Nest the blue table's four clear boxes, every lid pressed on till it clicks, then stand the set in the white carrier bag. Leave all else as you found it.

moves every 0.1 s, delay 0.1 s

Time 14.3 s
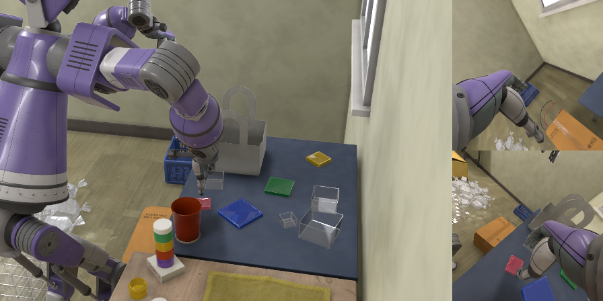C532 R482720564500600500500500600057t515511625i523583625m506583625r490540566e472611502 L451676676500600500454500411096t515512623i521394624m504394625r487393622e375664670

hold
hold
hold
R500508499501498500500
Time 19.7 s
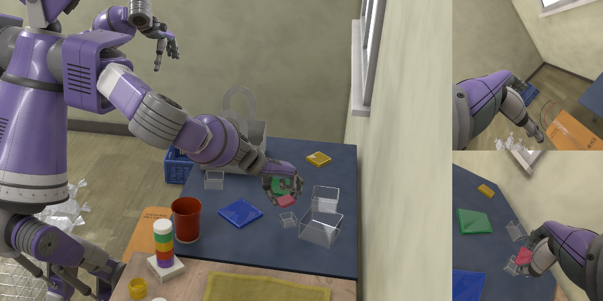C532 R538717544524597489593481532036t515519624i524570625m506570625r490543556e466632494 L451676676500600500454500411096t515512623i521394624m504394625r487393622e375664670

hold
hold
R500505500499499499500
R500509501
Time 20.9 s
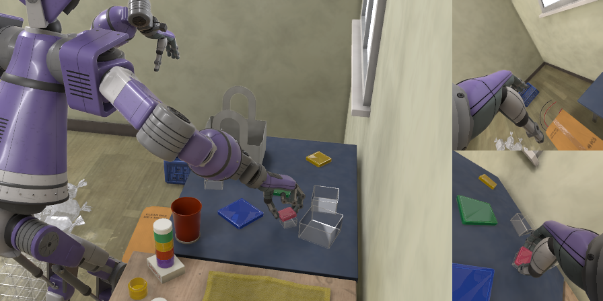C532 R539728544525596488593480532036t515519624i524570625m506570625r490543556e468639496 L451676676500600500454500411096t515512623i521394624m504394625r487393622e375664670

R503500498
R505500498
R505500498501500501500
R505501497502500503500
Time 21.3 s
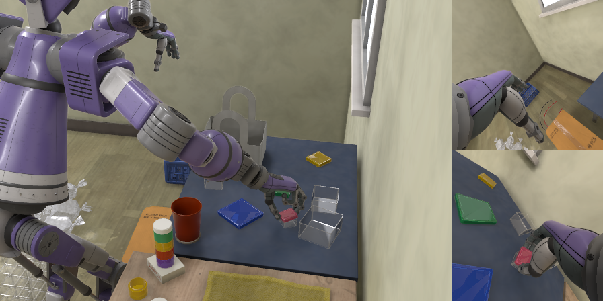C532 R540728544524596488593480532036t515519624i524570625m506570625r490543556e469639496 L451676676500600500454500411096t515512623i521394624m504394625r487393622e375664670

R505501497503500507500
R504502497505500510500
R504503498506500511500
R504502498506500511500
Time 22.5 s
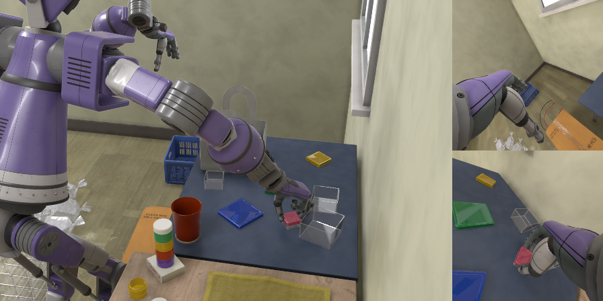C532 R543730542502600500595498531036t515519624i524570625m506570625r490543556e478629503 L451676676500600500454500411096t515512623i521394624m504394625r487393622e375664670

R500505500
R500506500
R500508500
R500510500t504539486i498480494m499481492
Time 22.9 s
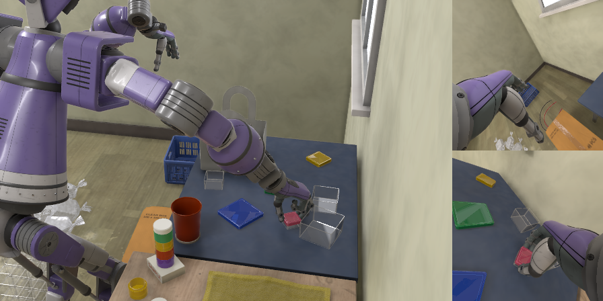C532 R543730543502600500595498530036t515519624i524570625m506570625r490543556e478630503 L451676676500600500454500411096t515512623i521394624m504394625r487393622e375664670

R500511500t504540485
Rt504543484i498479493m499481492
Rt505544483i497478493m499480492
Rt505545483
hold
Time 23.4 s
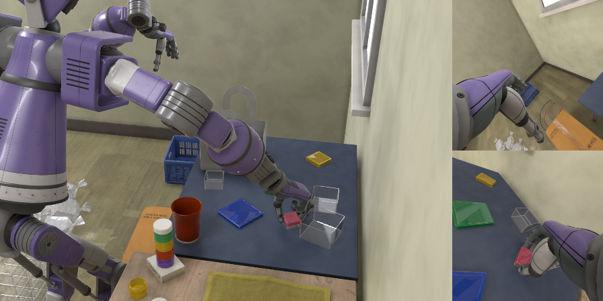C532 R543731543502600500595498530036t514518624i523569625m506569624r490543556e478630503 L450676676500600500454500411096t515512623i521394624m504394625r487393622e375664670

R500509499
R500504499
R501499500
R500494501500500499500
R496488504500499499500
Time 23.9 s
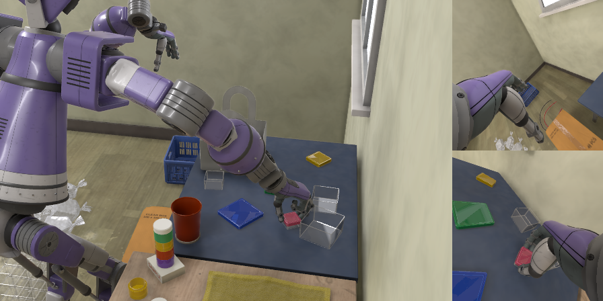C532 R543730543501600500595499531036t514518624i523569625m506570625r490543556e478629503 L451676676500600500454500411096t515512623i521394624m504394625r487393622e375664670

R487481510500494499500
R479478517500488500500
R474481522500484500500t505543483i498478493
R471486525500482501500
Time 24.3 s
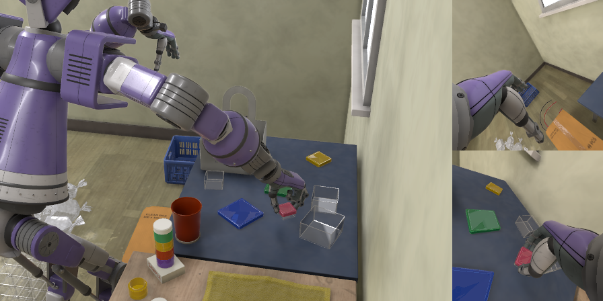C532 R536722548502600500591498542036t514519624i523570625m506570625r490543556e474621501 L451676676500600500454500411096t515512623i521394624m504394625r487393622e375664670

R472490525500481501500
R473492524500481500500
R474493523501481500500
R474494522501481501500
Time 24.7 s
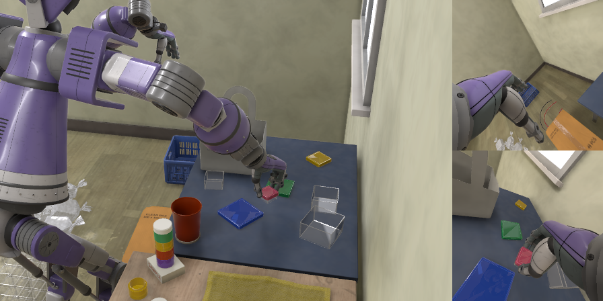C532 R525718559502600500576498565036t514519624i523570625m506570625r490543556e473616502 L451676676500600500454500411096t515512623i521394624m504394625r487393622e375664670

R474495522500480501500t505542484i498479493
R475496522500481501500
R474496522500481500500
R474496522500481500500
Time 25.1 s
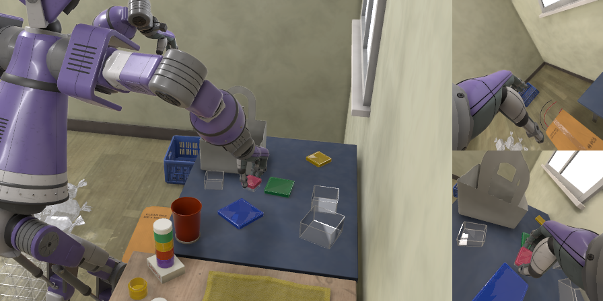C532 R513716568501600501554498584036t515519624i524570625m506570625r490543556e476612505 L451676676500600500454500411096t515512623i521394624m504394625r487393622e375664670

R473496523500481501500t504541485m499481492
R472498524500481501500
R470499526500481500500
R469501527500482500500
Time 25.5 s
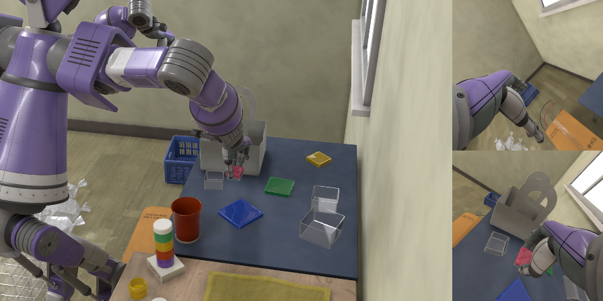C532 R501714578501600501528499596036t514519624i524570625m506570625r490543556e481609511 L451676676500600500454500411096t515512623i521394624m504394625r487393622e375664670

R473505524500486500500
R478509519500489501500
R485510512
R494509506500498500500
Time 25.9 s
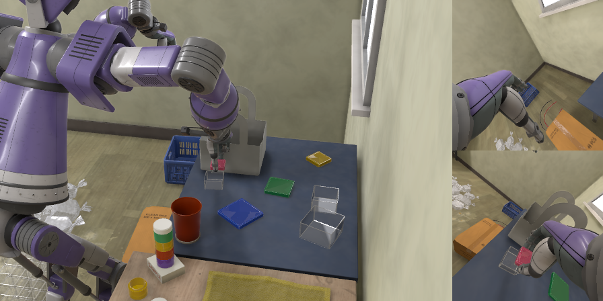C532 R490717588500600501508499600036t514519624i524570625m506570625r490543556e487613516 L451676676500600500454500411096t515512623i521394624m504394625r487393622e375664670

R499505502
R500502500
hold
hold
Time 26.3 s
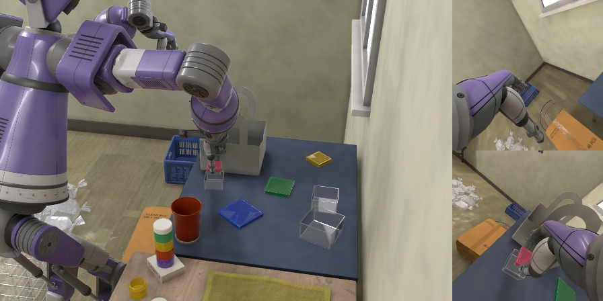C532 R490719589501600501508499600036t514519624i524570625m506570625r490543556e487615516 L451676676500600500454500411096t515512623i521394624m504394625r487393622e375664670

R500506500
R500512500500501501500
R499514501
R500512500
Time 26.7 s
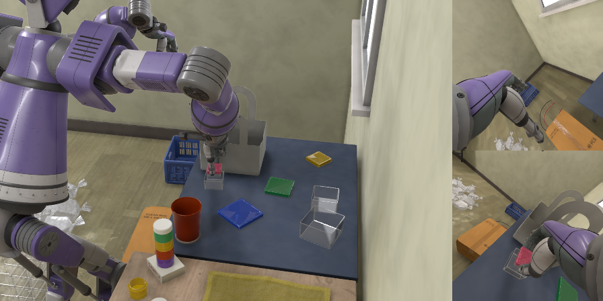C532 R489722589500600501509499600036t514519624i524570625m506570625r490543556e488619516 L451676676500600500454500411096t515512623i521394624m504394625r487393622e375664670

R500508500
R500505500
hold
hold
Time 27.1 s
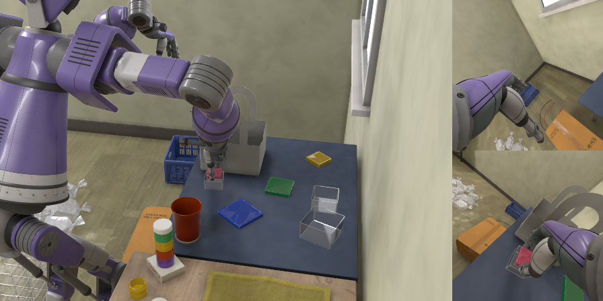C532 R489725589500600501509499600036t514519624i524570625m506570625r490543556e489621516 L451676676500600500454500411096t515512623i521394624m504394625r487393622e375664670

hold
Rt502522495i499489497m500490496
R500501500t500499500i500499500m500499500
R500502500i500501500m500501500
Rt500499500i500502500m500502500
R500500500t500500499i500503500m500502500
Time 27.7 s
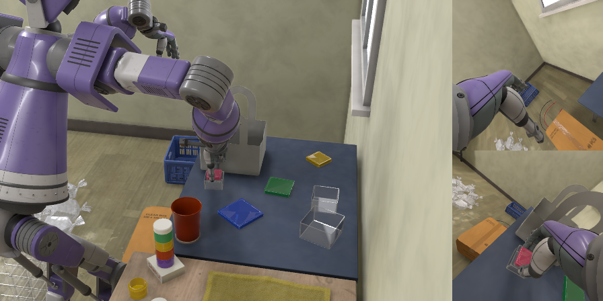C532 R489726589500600501509499600041t514515624i524571625m506571625r490543556e489622516 L451676676500600500454500411096t515512623i521394624m504394625r487393622e375664670

R500498499t500499500i500503500m500503500
R501494498t501494500i500508500m500508500r500499504
R505490495t501491500i500513500m500513500r500498506
R514488487t501487500i500516500m500517500r500498508
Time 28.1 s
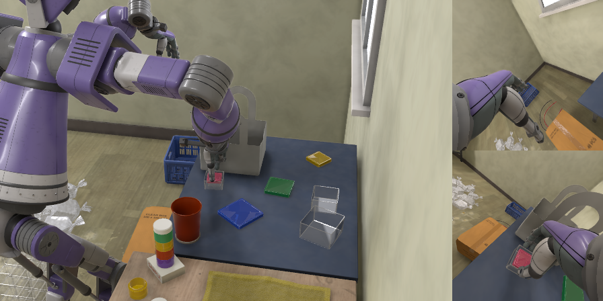C532 R490724588500600501509499600050t515512624i524577625m506577625r490542558e488619515 L451676676500600500454500411096t515512623i521394624m504394625r487393622e375664670

R526487479t500491500m500511500
R537489476t500495500r500499504
R545490479500501500500
R551489490500505499500
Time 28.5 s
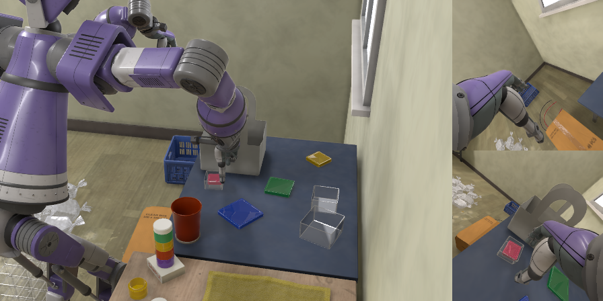C532 R502719580500600501509499600073t515502624i524591625m506590625r490540565e486610517 L451676676500600500454500411096t515512623i521394624m504394625r487393622e375664670

R550488502500509499500r500500501
R549487513499512498500
R545486521499514498500
R541486526500515497500
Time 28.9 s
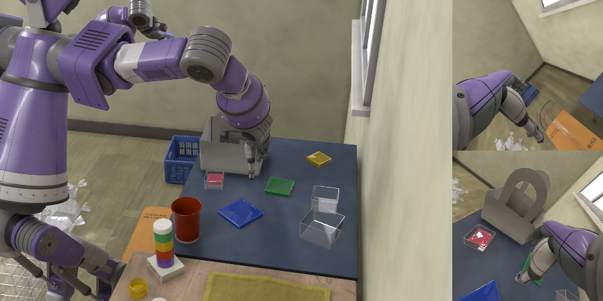C532 R524714582501600500522499597074t515502624i524591625m506590625r490540566e491607526 L451676676500600500454500411096t515512623i521394624m504394625r487393622e375664670

R539486529500516497500
R537487530499517497500
R537489531499517497500
R536492532499517497500
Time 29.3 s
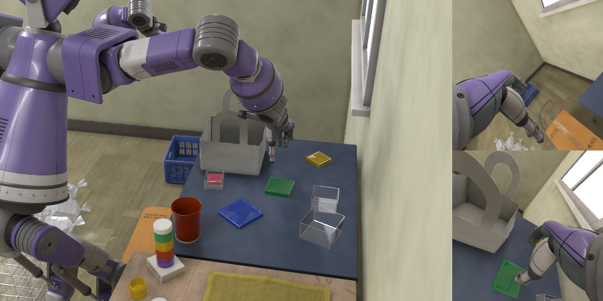C532 R540708594504600498545499589074t515502624i524591625m506590625r490540566e496604540 L451676676500600500454500411096t515512623i521394624m504394625r487393622e375664670

R536494533499516497500
R537497533499516497500
R537501533499516497500
R537509532499515497500
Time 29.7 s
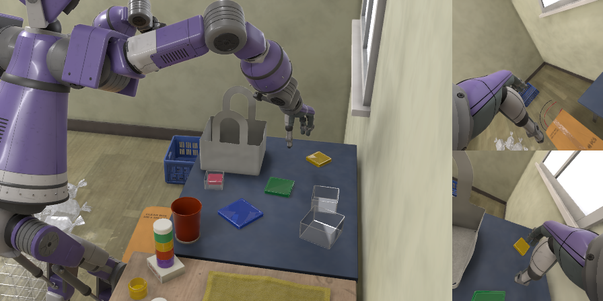C532 R556706608507600495565499576074t515502624i524591625m506590625r490540566e499605562 L451676676500600500454500411096t515512623i521394624m504394625r487393622e375664670

R537516532499514497500
R530524525499511497500
R521528518499507498500
R512526508
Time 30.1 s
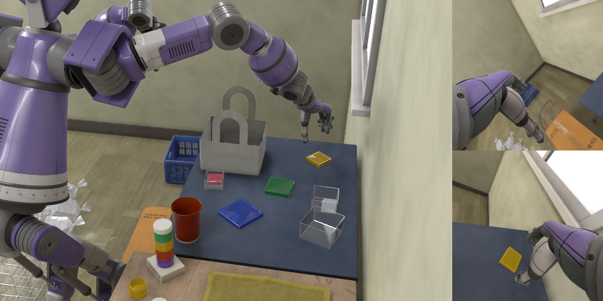C532 R570714620508599492578498562074t515502624i524591625m506590625r490540566e500618585 L451676676500600500454500411096t515512623i521394624m504394625r487393622e375664670

R505521503500501499500
R502511500
hold
hold
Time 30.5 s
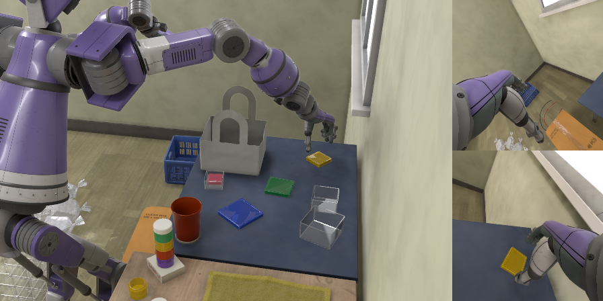C532 R572722621509599492579498561074t515502624i524591625m506590625r490540566e500624587 L451676676500600500454500411096t515512623i521394624m504394625r487393622e375664670

hold
R501508499
R502516499
R502520499
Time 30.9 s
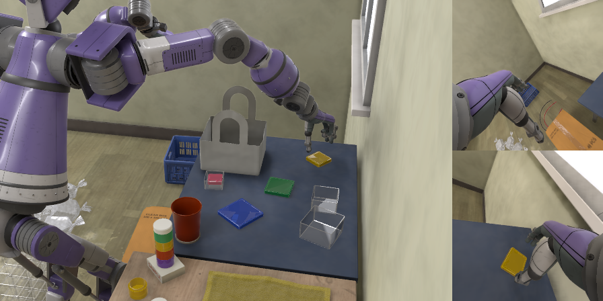C532 R572724621509599492579498561074t515502624i524591625m506590625r490540566e501627587 L451676676500600500454500411096t515512623i521394624m504394625r487393622e375664670

R501522500500500499500
R500519500
R500513500
R500509500
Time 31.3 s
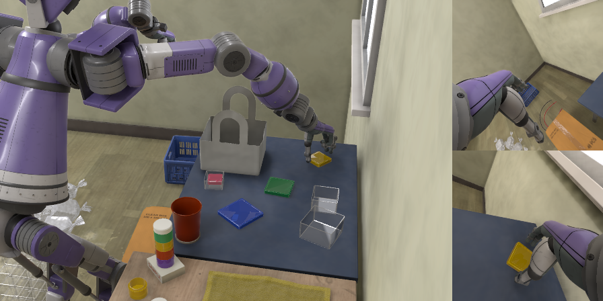C532 R573732621510599491579498561074t515502624i524591625m506590625r490540566e501635586 L451676676500600500454500411096t515512623i521394624m504394625r487393622e375664670

R500506500
hold
R500503500
Rt500501501
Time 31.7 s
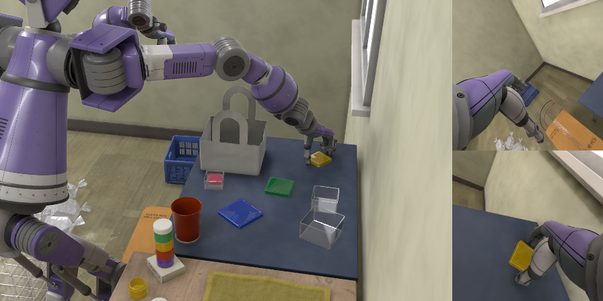C532 R573734621510599492579498561074t515502624i524591625m506590625r490540566e501636587 L451676676500600500454500411096t515512623i521394624m504394625r487393622e375664670

hold
Rt500505500i500497500m500497500
Rt500510500i500492500m500492500
Rt500511500i500488500m500488500
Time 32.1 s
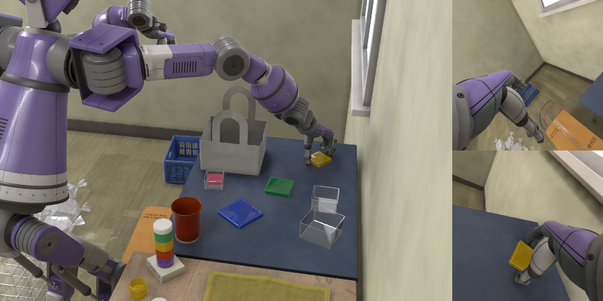C532 R573734621509599491579498561072t515502624i524589625m506589625r490540566e501636587 L451676676500600500454500411096t515512623i521394624m504394625r487393622e375664670

Rt500513500i500488500m500488500
Rt501512500i500490500m500495500
Rt501500500i500495500m501500500
Rt502508500m500496499
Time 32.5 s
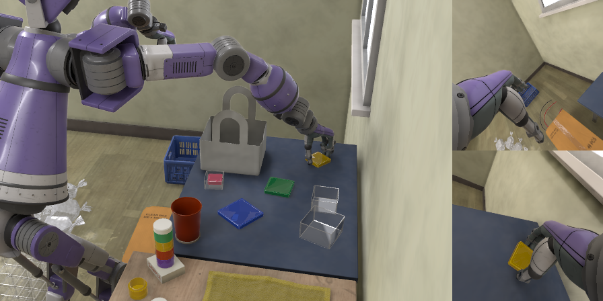C532 R573734621510599492579498561056t514508624i524579626m506579625r490540566e501636587 L451676676500600500454500411096t515512623i521394624m504394625r487393622e375664670

Rt503526497i499488498m500487497r500500498
Rt504543490i498481496m499480494r500500497
Rt505548487i498478495m499479493
Rt505548486i498477495m499477493r500500497
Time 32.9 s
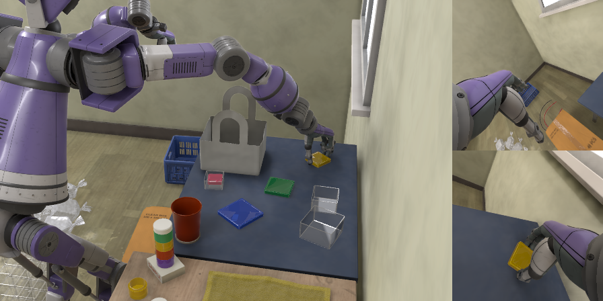C532 R573734621510599491579498561053t514509624i524577625m506577625r490540564e501636587 L451676676500600500454500411096t515512623i521394624m504394625r487393622e375664670

Rt505548486r500500497
hold
Rr500500497
Rt505544488i498479495m500479493
R500502500t504538491i498482496m500482495r500501497
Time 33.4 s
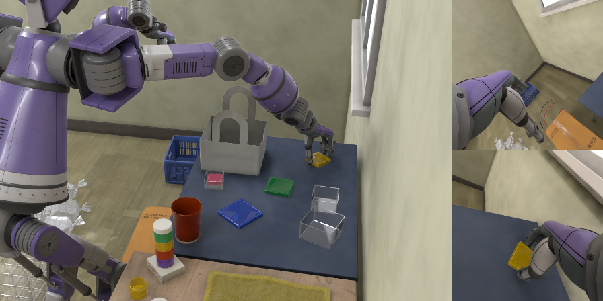C532 R573734621510599491579497561053t514509624i524577625m506577625r490540560e501636586 L451676676500600500454500411096t515512623i521394624m504394625r487393622e375664670

R500494499t504536492i498483496m500483495
R500485497500501500500t503534493i498484497m500484496r500501498
R497478492t503533494m500485496r500501498
R493478485500502500500t503531494m500487496r500501499
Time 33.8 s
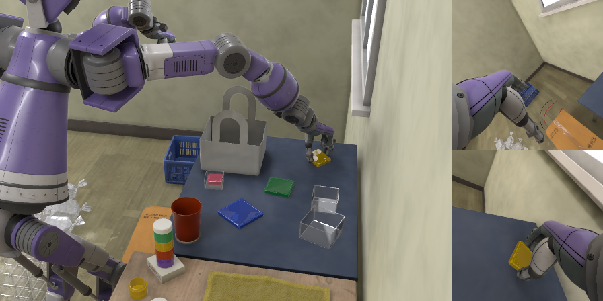C532 R573730620510599491580497560052t514510624i524578625m506576625r490541557e502630584 L451676676500600500454500411096t515512623i521394624m504394625r487393622e375664670

R488480475500503500500r500501499
R484484468500504500500m499487496r500502499
R484492469500504500500t503533494i498481497m499486496
R486498474t504535492i498480496m499485495e501491470
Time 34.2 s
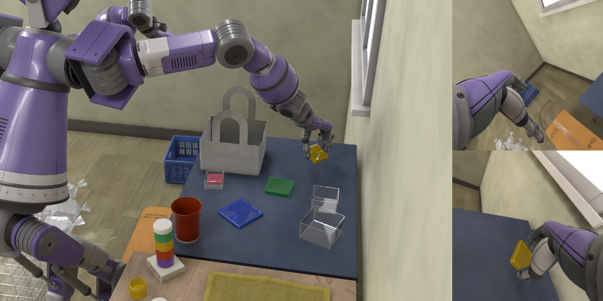C532 R567722609510599491583496556052t514510624i524578626m506576625r490543556e503619567 L451676676500600500454500411096t515512623i521394624m504394625r487393622e375664670

R491502483m500484495e500496483
R495503493e500499494
R498503498500501501500t504536492e500501498
hold
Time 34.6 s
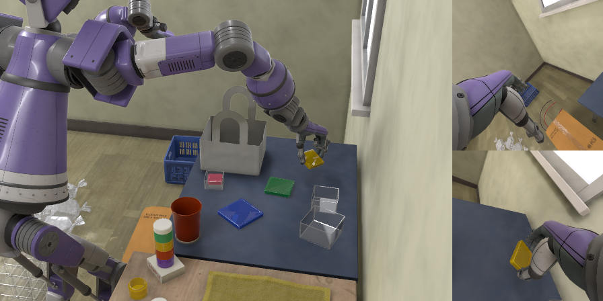C532 R564722603510599491583497555052t514511624i524578626m507576625r490544555e503619562 L451676676500600500454500411096t515512623i521394624m504394625r487393622e375664670

hold
hold
L500499500
R501495500e500498496 L500494500e503500495
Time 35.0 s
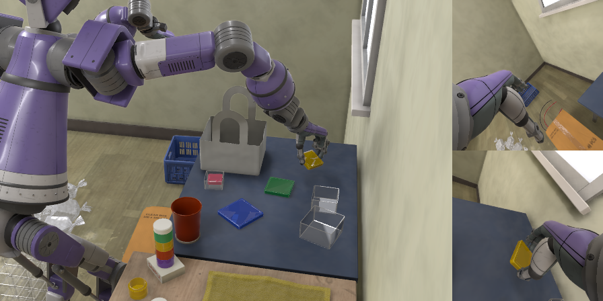C532 R564722603509599491584497555052t514511624i524578626m507576625r490544555e503619562 L451676676500600500454500411096t515512623i521394624m504394625r487393622e375664670

R501486501e499492490 L500486500501500500500e504496489
R501477501501500499500e499486488 L500478500e504489486
R500473500e498481489 L500473500e504484486
R500470501e497479490 L500470500501500499500e505481486
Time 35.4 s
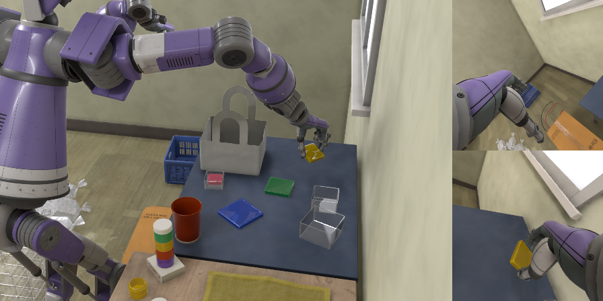C532 R564713604510599492584496555052t514511624i524578626m507576625r490544555e503613557 L451666676500600501453501412096t515512623i521394624m504394625r487393622e377660665

R501473501501500500500e497480493 L500473500e502480487
R500477500e497482496 L500477499e500480487
R500479500e496482499 L500480500e499479487
R500480500t505535493e496483501 L500481500e498479486
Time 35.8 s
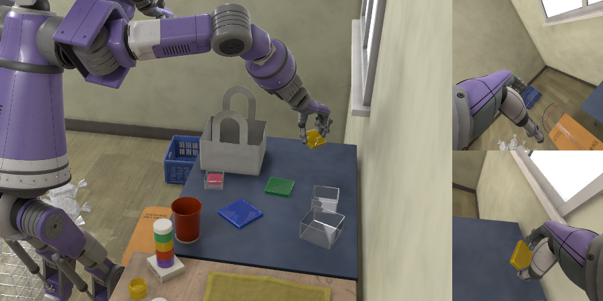C532 R564702604510599493584495555052t514511624i524578626m507576625r490544555e501604555 L451655676501600502454502411096t515512623i521394624m504394625r487393622e378650659

R500482499e495484502 L499482500e498480484
R499483499499500500500e494484503 L500483500e498480481
R499489499e492489508 L500490500499499501500e497482479
R498500498498500501500e494498508 L500501500498500501500e499493481
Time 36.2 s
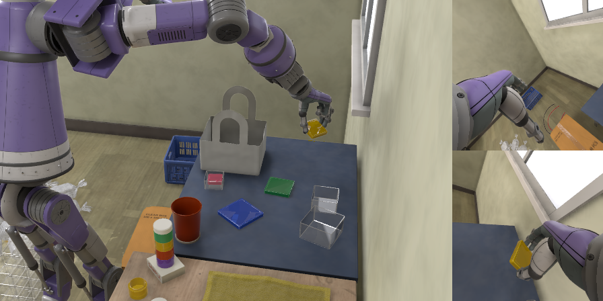C532 R564695604510599492584496555052t515511624i524578626m507576625r490544555e499598557 L451648676501600501454501411096t515512623i521394624m504394625r487393622e377642652

R499505498 L500506501e501502489
hold
hold
hold
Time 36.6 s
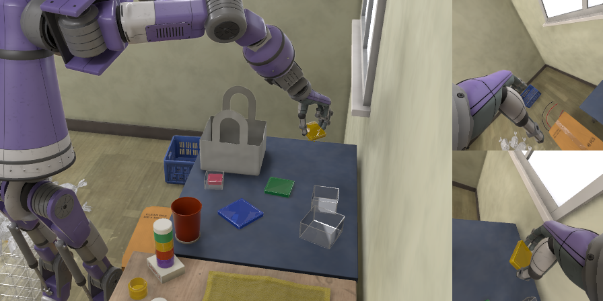C532 R564696603509599491584497555052t515510624i524578626m507576625r490544555e498599558 L451650676500600500453500411096t515512623i521394624m504394625r487393622e376643649

R499499498
R493500490
R486501481500501500500
R478503470500504499500 L500499499
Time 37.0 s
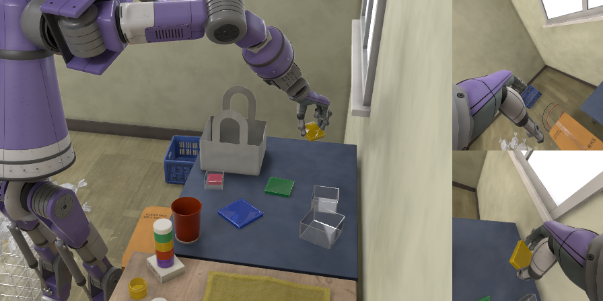C532 R561697599509599490584497554052t515511624i524578626m507576625r490544555e498599550 L451650676500600500454500411096t515512623i521394624m504394625r487393622e376643649

R471504463500507498500
R467505460499509497500
R466506461499511497500
R463509461499512497500
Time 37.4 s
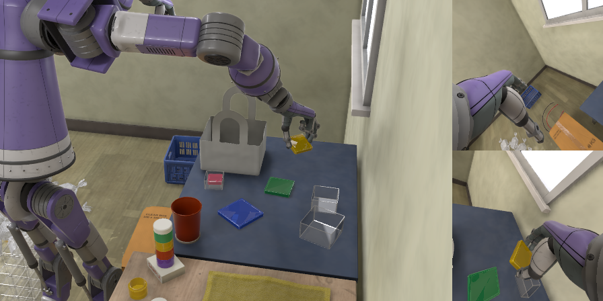C532 R548699582512599488590494543052t515511624i524578626m507576625r490544555e494606524 L451650676500600500454500411096t515512623i521394624m504394625r487393622e376643649

R461511463499513497500
R460514468498514497500t503535492m499485495
R458516475498514497500e490513487
R465513489498510498500e504496506
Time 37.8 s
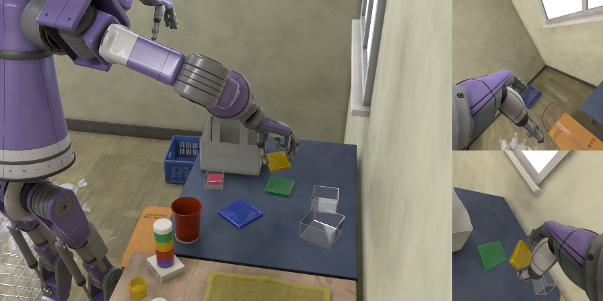C532 R530704569514598484597490524052t514511624i524579626m506576625r490544555e486617509 L451649676500600500454500411096t515512623i521394624m504394625r487393622e376643649

R475510500498507499500e512489520
R481506502498506499500e506503512
R482505502498506499500e492526496
R477508505499507500500
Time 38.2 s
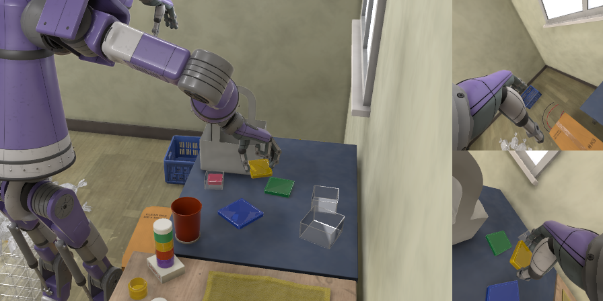C532 R520708569515597480598488514052t514511624i524579626m506576625r490544555e487621512 L451650676500600500454500411096t515512623i521394624m504394625r487393622e377643649

R468507515499509499500
R458508525498511498500
R454508533497511498500
R456507535497510498500
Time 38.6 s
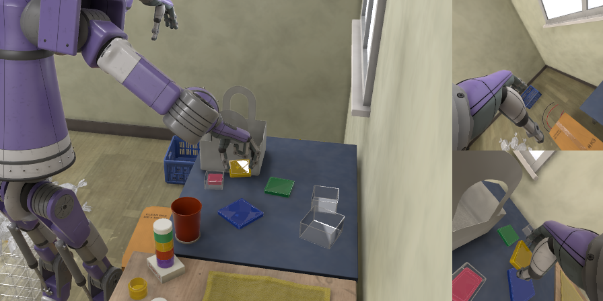C532 R504711578514596476599486500052t514511624i524579626m506576625r490544555e477647517 L451649676500600500454500411096t515512623i521394624m504394625r487393622e376643649

R463507532498508498500
R468508527499505499500
R481508516e490517519
R491507507e497506509
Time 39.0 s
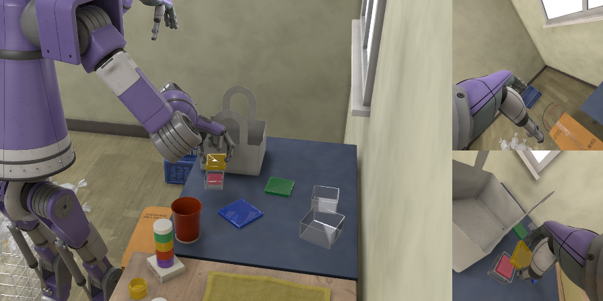C532 R491714589513595473598484493052t514511624i524579626m506576625r490544555e469662530 L451649676500600500454500411096t515512623i521394624m504394625r487393622e377643649

R498504502
hold
hold
R500501500
R499504500498501499500
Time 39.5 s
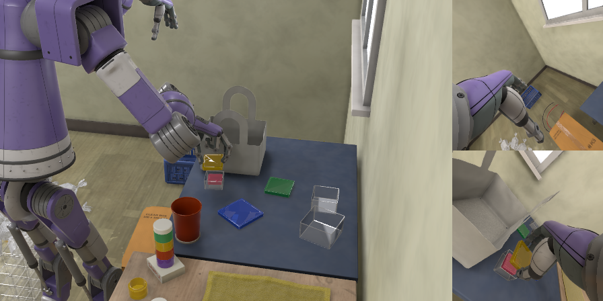C532 R490715590513595473598484493052t514511624i524579626m506576625r490544555e469663531 L451649676500600500454500411096t515512623i521394624m504394625r487393622e377643649

R499508501495502498500
R499514501495501498500
R499519501
R500518500
